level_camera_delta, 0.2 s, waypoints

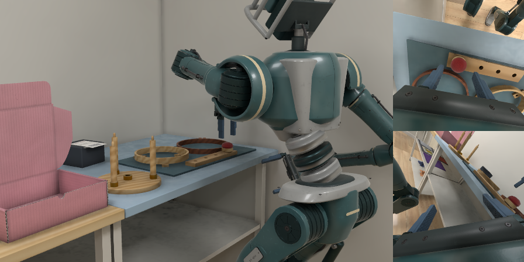R 265 474 1682, -96 19 -22, -28 -77 57, 110. L 118 347 1835, 0 100 1, -62 0 -78, 68. Base. Camera 1240, 0 18 98, 100 0 0

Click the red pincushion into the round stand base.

L499505500 B500500500
